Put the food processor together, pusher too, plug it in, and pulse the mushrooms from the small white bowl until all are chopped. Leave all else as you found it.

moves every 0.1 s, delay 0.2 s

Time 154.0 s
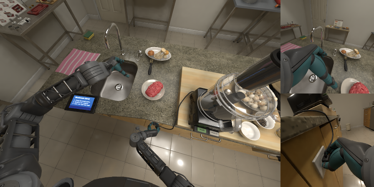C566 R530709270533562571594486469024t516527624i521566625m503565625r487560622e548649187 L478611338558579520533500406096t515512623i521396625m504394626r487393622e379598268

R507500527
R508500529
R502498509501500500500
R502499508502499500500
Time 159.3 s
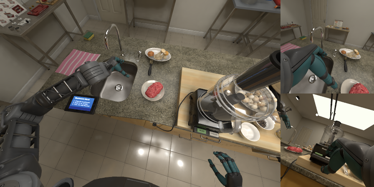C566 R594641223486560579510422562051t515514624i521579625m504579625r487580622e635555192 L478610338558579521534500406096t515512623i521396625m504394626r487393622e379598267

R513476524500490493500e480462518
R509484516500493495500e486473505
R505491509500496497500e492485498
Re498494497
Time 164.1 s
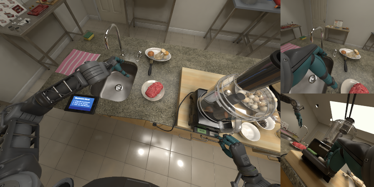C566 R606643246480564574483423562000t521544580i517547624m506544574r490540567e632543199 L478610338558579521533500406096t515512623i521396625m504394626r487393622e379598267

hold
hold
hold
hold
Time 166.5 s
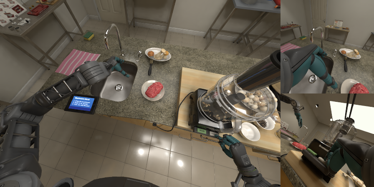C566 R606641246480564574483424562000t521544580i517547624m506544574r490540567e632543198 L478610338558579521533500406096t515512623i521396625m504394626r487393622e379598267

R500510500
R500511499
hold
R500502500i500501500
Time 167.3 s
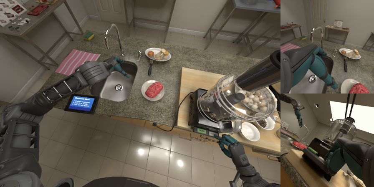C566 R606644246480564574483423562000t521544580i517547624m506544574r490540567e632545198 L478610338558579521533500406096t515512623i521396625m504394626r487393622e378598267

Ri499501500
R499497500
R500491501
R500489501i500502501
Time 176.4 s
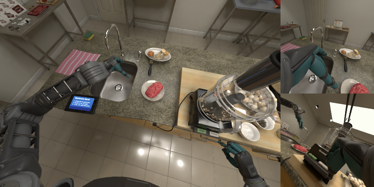C566 R603636236480565574483424562000t521544580i517548624m506544574r490540567e630539201 L478610338558579521533500406096t515512623i521396625m504394626r487393622e379599267

R492485468e499495491
R494490477e499495488
R496494485e500497490
R498497493
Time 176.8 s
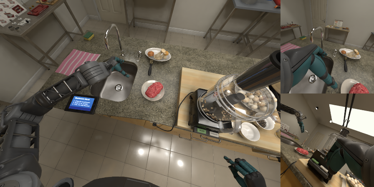C566 R599629221480565574483424562000t521544580i517548624m506544574r490540567e629536201 L478610338558579521533500406096t515512623i521396625m504394626r487393622e378599267

hold
hold
hold
hold
Rt500500508i499509503m500500504
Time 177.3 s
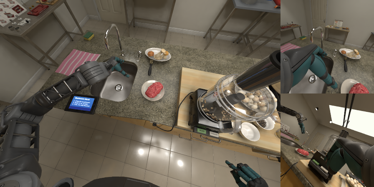C566 R598628218480564574483423562000t521544580i517548624m506544574r490540567e629535199 L478610338558579521533500406096t515512623i521396625m504394626r487393622e379598267

Rt498493528i499527505m499503521r500498513
Rt496470542i502545502m498524542r499508537
Rt495447534i504543499m498548544r497544553
Rt496451516m499557528r498561541
Rt499473501i503516496m500540509r499552518
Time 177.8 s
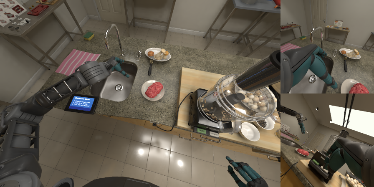C566 R598628218480564574483424562024t518529616i517582629m505554608r489541593e629535199 L478610338558579521533500406096t515512623i521396625m504394626r487393622e379598267

Rt500489498m500520501r500530500
Rt500496499r500513498
hold
Ri500501500
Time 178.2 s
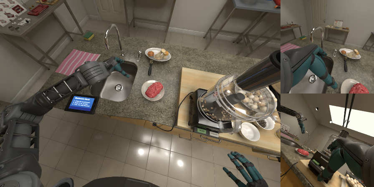C566 R598628218480564574483424562096t516490623i521605624m504605626r488603622e629535199 L478610338558579521533500406096t515512623i521396625m504394626r487393622e379598267

hold
hold
hold
hold
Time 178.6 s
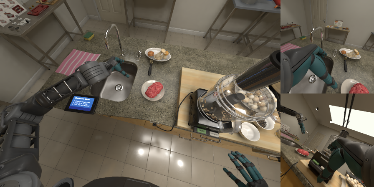C566 R598628218480564574483424562096t515488623i521606624m504606626r488607622e629535199 L478610338558579521533500406096t515512623i521396625m504394626r487393622e379598267

hold
hold
hold
hold
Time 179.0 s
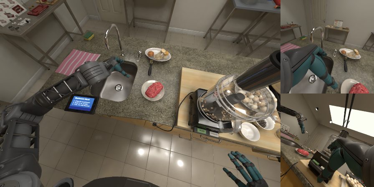C566 R598628218480564574483424562096t515488623i521606624m504606626r488607622e629535199 L478610338558579521533500406096t515512623i521396625m504394626r487393622e379598267

hold
hold
hold
hold
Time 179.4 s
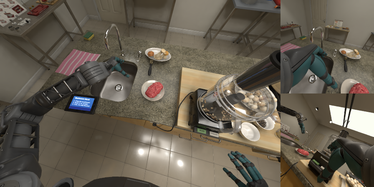C566 R598628218480564574483424562096t515488623i521606624m504606626r488607622e629535199 L478610338558579521533500406096t515512623i521396625m504394626r487393622e379598267

done
